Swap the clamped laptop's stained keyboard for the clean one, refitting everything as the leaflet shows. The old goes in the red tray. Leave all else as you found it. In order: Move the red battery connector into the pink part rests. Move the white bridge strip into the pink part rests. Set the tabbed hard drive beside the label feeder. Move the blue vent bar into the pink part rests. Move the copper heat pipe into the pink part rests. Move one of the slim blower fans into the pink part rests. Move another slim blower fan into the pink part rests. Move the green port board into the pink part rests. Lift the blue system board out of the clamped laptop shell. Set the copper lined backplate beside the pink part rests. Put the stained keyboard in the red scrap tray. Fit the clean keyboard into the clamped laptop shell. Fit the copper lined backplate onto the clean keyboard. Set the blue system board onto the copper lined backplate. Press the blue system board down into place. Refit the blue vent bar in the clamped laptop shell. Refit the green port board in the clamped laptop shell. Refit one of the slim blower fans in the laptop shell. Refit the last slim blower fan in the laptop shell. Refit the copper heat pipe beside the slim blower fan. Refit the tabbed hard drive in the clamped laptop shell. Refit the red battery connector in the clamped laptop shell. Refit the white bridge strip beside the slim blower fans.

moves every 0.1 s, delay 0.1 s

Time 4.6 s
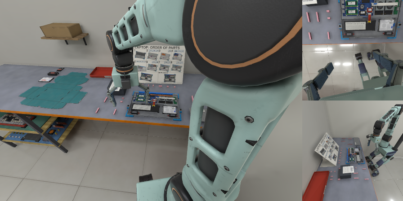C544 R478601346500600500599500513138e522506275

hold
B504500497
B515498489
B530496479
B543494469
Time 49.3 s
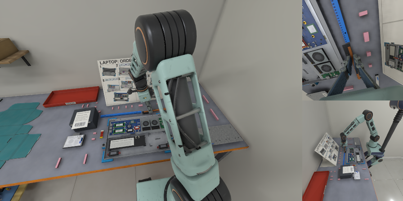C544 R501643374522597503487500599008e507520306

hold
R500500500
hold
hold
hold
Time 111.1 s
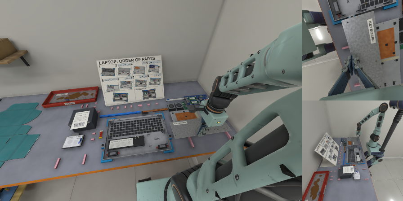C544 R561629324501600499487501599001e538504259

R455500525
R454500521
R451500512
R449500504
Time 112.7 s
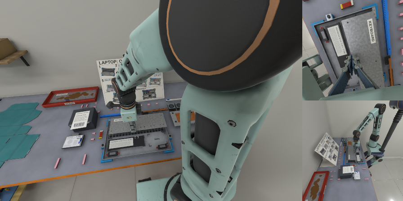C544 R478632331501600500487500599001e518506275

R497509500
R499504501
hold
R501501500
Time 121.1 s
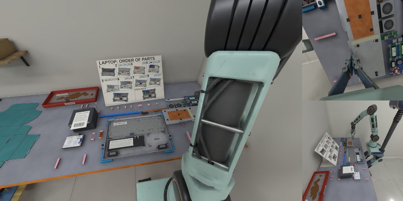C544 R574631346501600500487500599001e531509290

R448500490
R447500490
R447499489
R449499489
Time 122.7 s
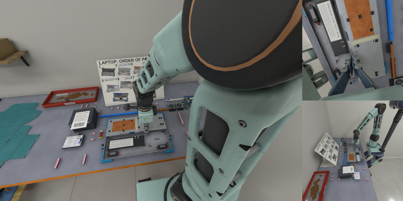C544 R496637332500600501487499599001e521506275

R500501500
hold
R500500500
hold
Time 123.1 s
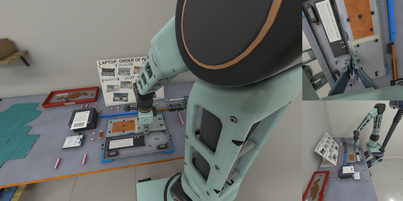C544 R496638332500600501487499599001e521506275

hold
hold
R501500500502500500500
R501501500503500501500
R500504499
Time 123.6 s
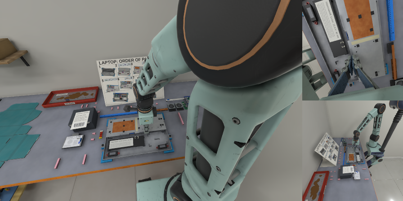C544 R496638332500600503487497599001e521506274

R500506500501500500500
R500507500
R500506500
R500504500
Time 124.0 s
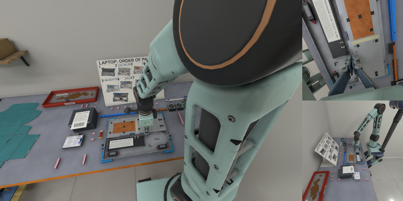C544 R496641332500600504487496599001e520506276

hold
hold
R500500500
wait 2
R500501500500500500510
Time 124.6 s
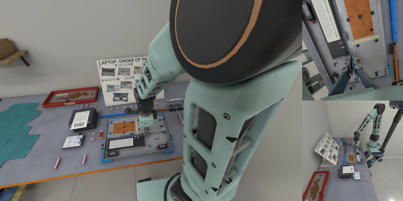C544 R496642332500600504487496599001e520506276

R500501500500500500503
R500498500
R500495500
R499493501
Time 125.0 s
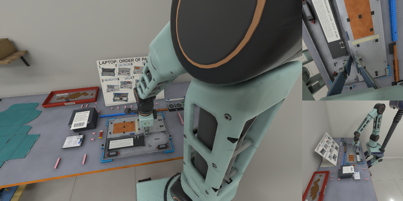C544 R496641332500600504487496599016e520506276

R498492502
R493494505
R485497511499500500500
R478500517498500500500
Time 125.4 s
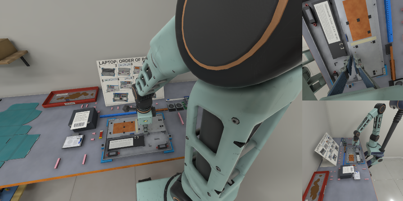C544 R494638334500600504487496599008e521506275

R474501521498500500500e476508518
R476500520498500500500
R480500516
R487503511
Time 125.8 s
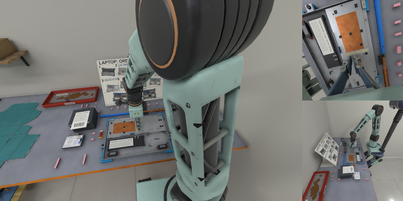C544 R483638343500600500487500599008e510510283

R494506505500500500500
R498509501
R500511500
R500512500
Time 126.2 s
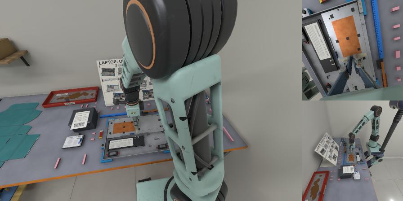C544 R481641344501600500487500599008e508511286

R501514500
R501517500
R501518500
R501518500
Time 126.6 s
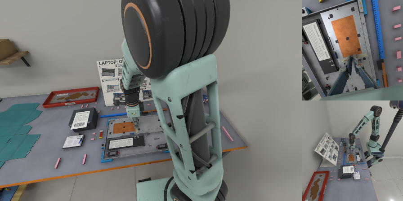C544 R481642345500600501487499599008e506512288

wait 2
R501516500
R501512500499500500504
R501502500
R501492500500500500540
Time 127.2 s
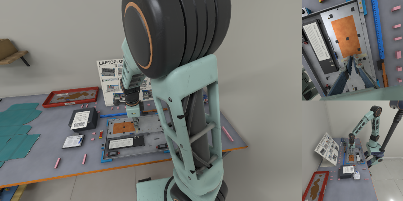C544 R481642344500600500487500599011e507511287

R502480500500500500540
R505473502500500500540
R513479508500500500540
R523488514500500500540
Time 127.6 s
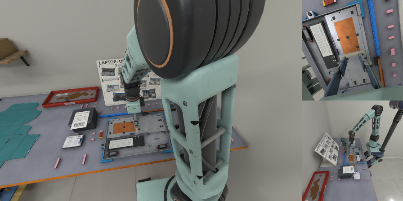C544 R484633346500600500487500599059e512509283

R534494520500500500540
R541498524500500500528
R546500526
R547501527
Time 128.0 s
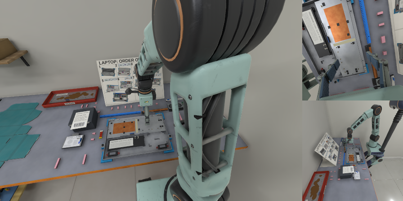C544 R501631355500600500487500599101e516509286

R546501526
R546500526e502506517
R546500527501500499500e502507518
R545500527
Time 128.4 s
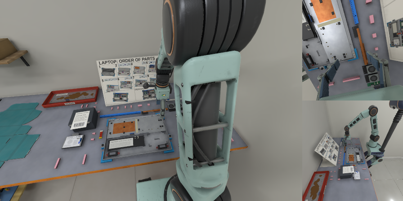C544 R519631365500600500487500599101e517511292

R546501526
R546501526
R546501526500501499500
R546500527
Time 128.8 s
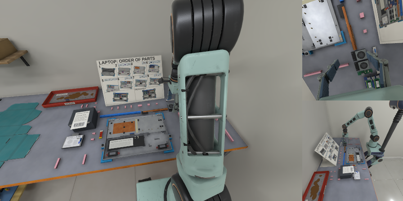C544 R538631376500600500487500599101e521515302

R546500527
R546500527
R546501526
R545502525e516519524
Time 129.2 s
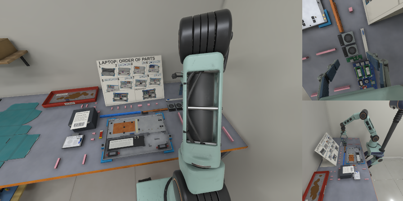C544 R559631387501600499487501599101e528522313

R539505522
R531508518
R519512512
R509513506
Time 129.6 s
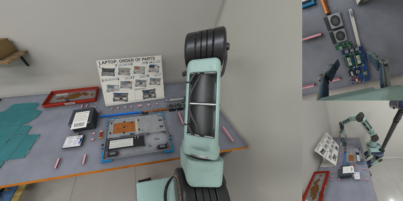C544 R575634396501600499487501599101e536532325

R502509502
R501504500
R500502499
hold
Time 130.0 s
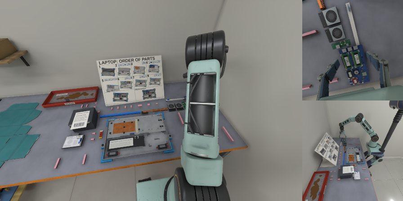C544 R576637397501600500487500599101e537533326

hold
hold
R500501500
R500503500
R500506500
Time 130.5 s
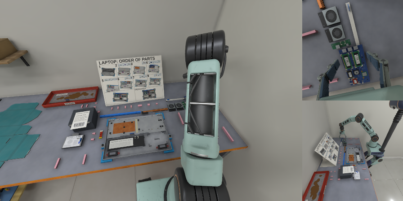C544 R576638397501600500487500599101e537533326

R500509500501501500500
R500509500
R500508500
R500505501
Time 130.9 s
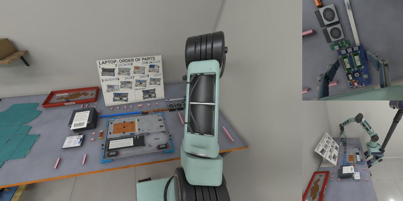C544 R576641397501600501488499599101e537533326

hold
hold
R500500500500500500478
hold
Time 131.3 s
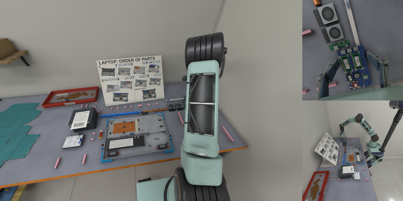C544 R576642397501600501488500599101e537534327

hold
hold
hold
hold
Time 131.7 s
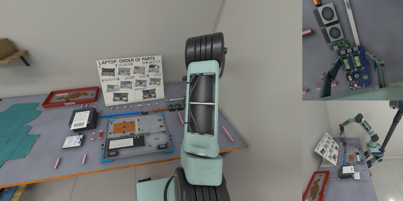C544 R576642397501600501488500599090e537534327

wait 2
R500497500
R499493500
R498485499
R494481497
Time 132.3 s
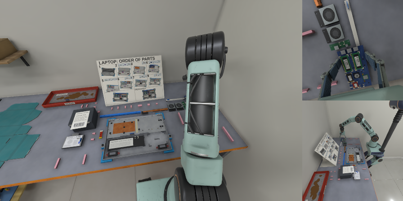C544 R575639397501600501488499599090e537533325

R484483492
R472489487
R460494482e477482481
R454498478
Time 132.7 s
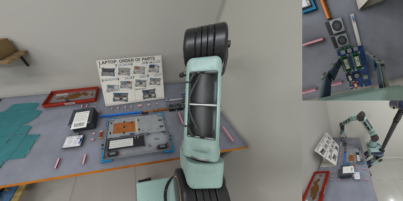C544 R567634393501600501488499599090e533528321

R451500477
R451500477
R451499477499499500500
R451499477
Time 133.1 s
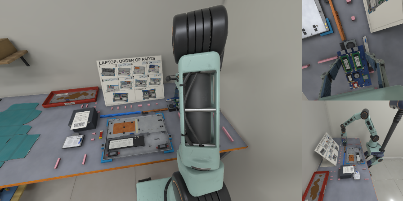C544 R543634382502600501488499599090e522519308

R450500477
R450500476
R451500477e484493479
R450499477
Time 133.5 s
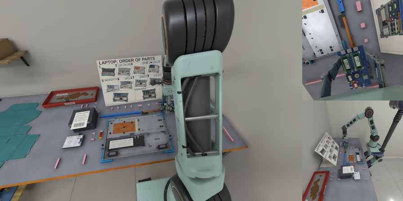C544 R521634372502600501488499599090e516514299

R450499477
R451500477
R452501477
R451500477
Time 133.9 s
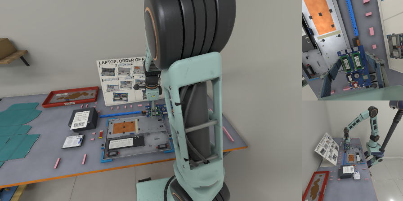C544 R502633364502600501488499599090e512513293

R451499477
R451500477
R450500477
R450500477
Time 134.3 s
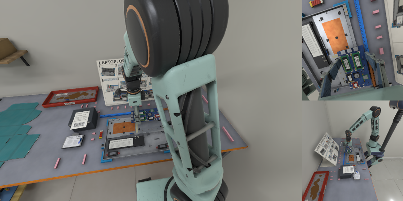C544 R480633354502600501488499599090e507512288

R451500477e482503491
R453501478
R459505480
R469510485
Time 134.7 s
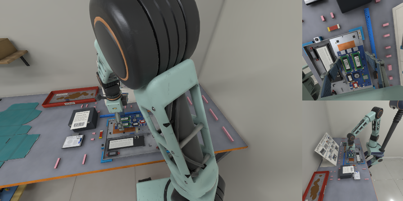C544 R458634344502600501488499599090e498514285

R481513491
R491513496
R497509499
R500504500
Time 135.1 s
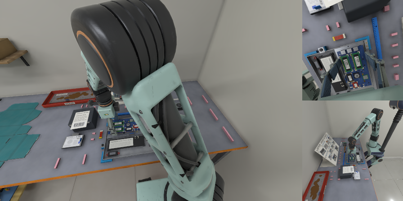C544 R452639341501600501488500599090e494516286

R501502500
hold
R500500500
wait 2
R500501500501499500500
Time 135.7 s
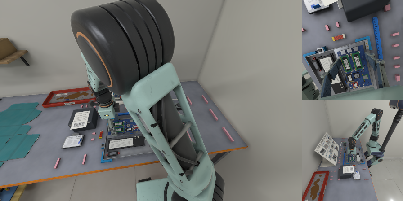C544 R452640341501600501488500599090e494516286

R500502500
R500503500
R500505500
R500505500
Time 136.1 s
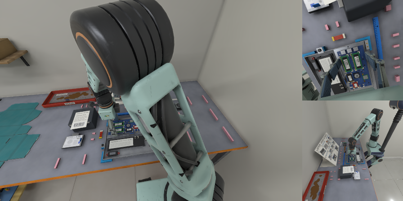C544 R452641341501600501487499599090e494516286

hold
hold
R500501500500500500510
R500501500500500500507
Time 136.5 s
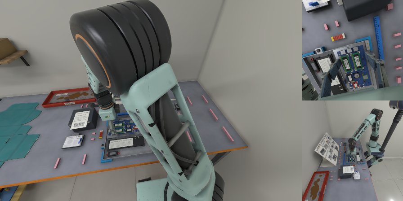C544 R452642341501600501487499599090e493517286

hold
R500500500
hold
R500496500
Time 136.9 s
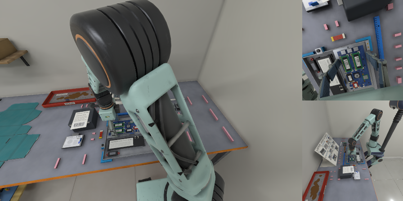C544 R452642341501600501487499599097e493517287

R500493500500500500460
R502492501500500500460
R506493501500500500460
R516495501500500500460
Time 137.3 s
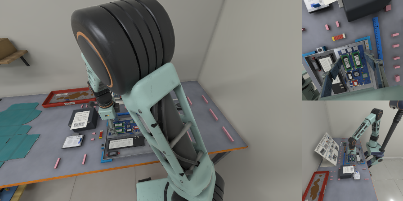C544 R453639341501600501487499599074e495516286

R524496501499500500460
R524496501
R519497500
R512500500500500500500
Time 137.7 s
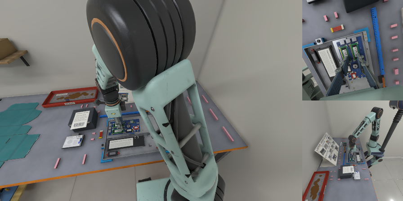C544 R461638341501600501487500599027e499513285

R505503501
R501507500
R500510500
R500511500
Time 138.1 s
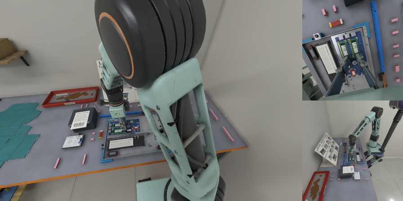C544 R464639341500600501487500599027e501513285

R500515500
R500516500
R500517500
hold
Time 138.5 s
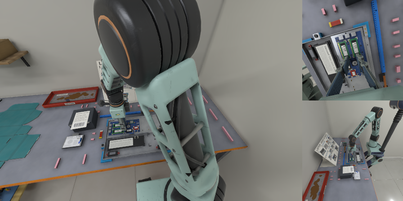C544 R463640342500600500487500599027e500514286

hold
R500515500
R500512500500500500504
R500503500
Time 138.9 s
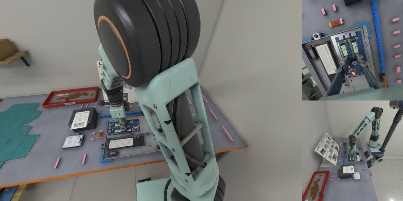C544 R463640342500600500487500599027e500514286

R500494500
R499485502
R497481506
R493487515
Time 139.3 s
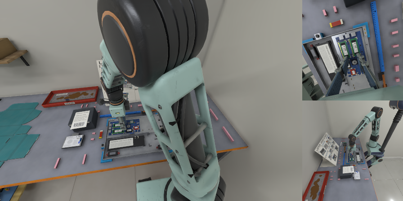C544 R464636342500600500487500599031e502512285

R489494526500500500493e486508511
R485499536
R483500541
R484501540
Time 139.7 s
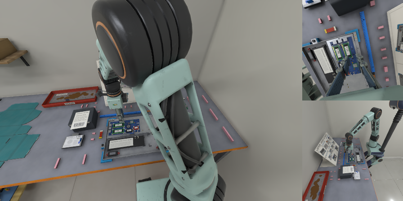C544 R460633352500600500487500599024e498516289

R486502534
R491506522
R495510512
R498512505
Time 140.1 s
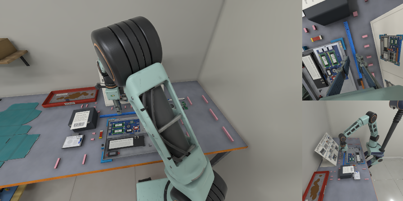C544 R454634366501600499487501599024e491523299

R500512501
R500509500
R500505499
hold
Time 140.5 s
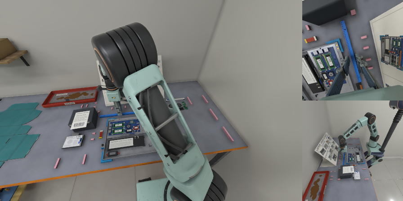C544 R454638368500600500487500599024e490525301

hold
hold
R500502500
R500504500
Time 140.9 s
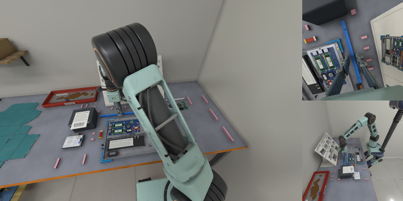C544 R454639368500600500487500599024e490525301

R500507500
R500508500
R500506500
R500503500
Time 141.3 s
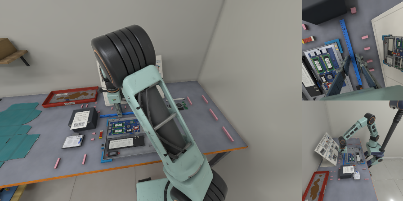C544 R454642368500600500487500599024e489526302

hold
hold
R500500500500500500476
hold
hold
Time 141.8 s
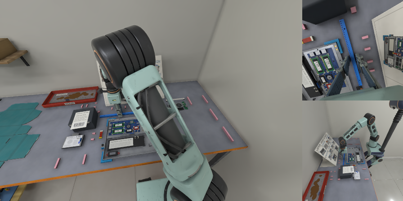C544 R453642368500600500487500599024e489526302

hold
hold
hold
hold
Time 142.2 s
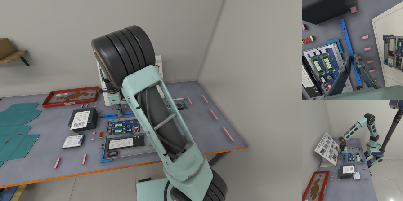C544 R453642368500600500487500599013e489526302

hold
R500498500
R500494500
R500487500
R500481500
R503481499
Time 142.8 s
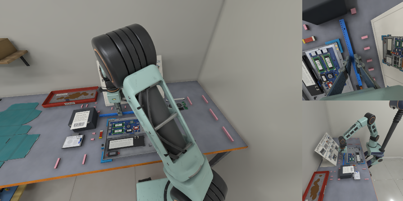C544 R454638368500600500487500599013e491524300

R508484498
R519491494
R530496491e514487488
R539499488
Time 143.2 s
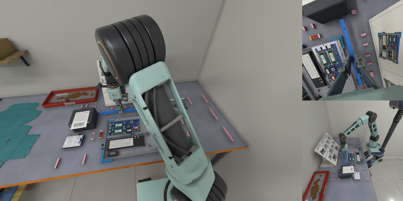C544 R458633366500600500487500599013e494521298

R543500486
R539501488
R531503491
R518507495
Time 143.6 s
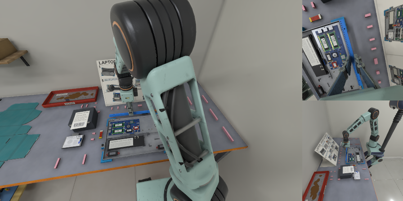C544 R476633360499600500487500599013e504514292

R508510497
R502508499
R501504500500500499500
R500502500
